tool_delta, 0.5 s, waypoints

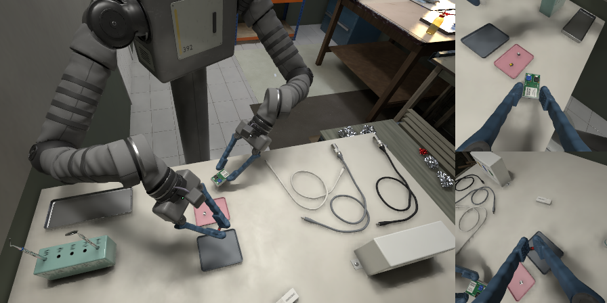R 1 516 190, 63 75 -20, -38 8 -92, 8. L 17 584 393, -53 74 -41, -67 -7 74, 33. Camera 643, 3 78 63, 100 -3 0

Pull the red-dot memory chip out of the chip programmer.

R485510524500505492499 L462513515498502513490
